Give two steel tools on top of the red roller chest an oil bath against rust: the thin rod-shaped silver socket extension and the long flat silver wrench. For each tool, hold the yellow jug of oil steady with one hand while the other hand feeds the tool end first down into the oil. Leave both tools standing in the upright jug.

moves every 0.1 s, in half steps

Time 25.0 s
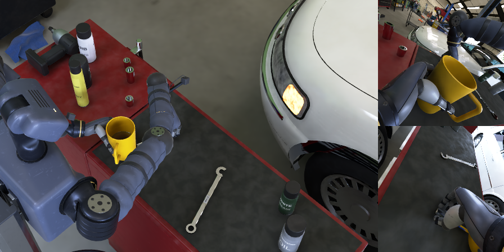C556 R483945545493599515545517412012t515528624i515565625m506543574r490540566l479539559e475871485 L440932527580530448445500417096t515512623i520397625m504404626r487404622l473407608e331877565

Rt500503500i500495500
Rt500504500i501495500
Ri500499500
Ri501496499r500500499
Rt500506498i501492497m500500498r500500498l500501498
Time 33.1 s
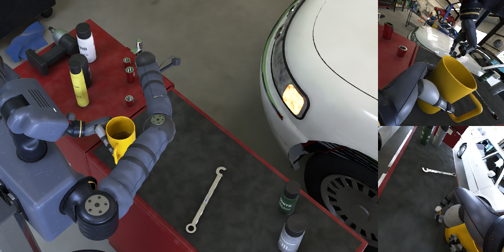C556 R476919542499600504541504409006t515532625i516561625m506545563r490543556l478542551e476857487 L440932527580530448445501417095t515511623i520397625m503404626r487404622l473407608e331877565

R500498500500500502500
hold
Rt502514496i502488496
Rt503522492i504480492m500499501 Lr501505501
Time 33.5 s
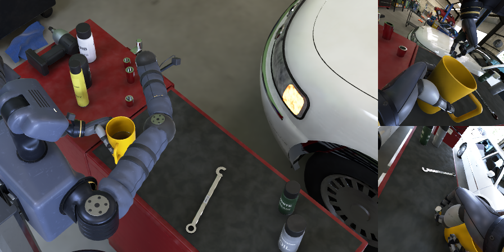C556 R476919542498600504541504409006t515532625i516561625m506545563r490543556l478542551e476857487 L440932527580530448445501417095t515511623i520397625m503404626r487404622l473407608e331877565

Rt504529488i505473488
R499490498502492499500
R493478494507484498500m500500499
R488466491509476496500m500501499 Lt500481504r500503500
